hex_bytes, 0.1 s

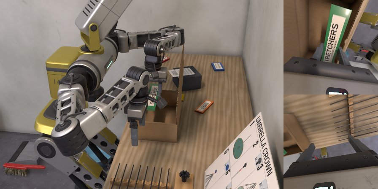R -17 716 1012, 0 100 0, -20 0 -98, 110. L 40 738 1307, 0 100 1, -99 0 16, 44. Base. Camera 858, 0 49 87, 100 1 0

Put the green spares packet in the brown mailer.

800800800800800800000821802803800800800AC3800800800
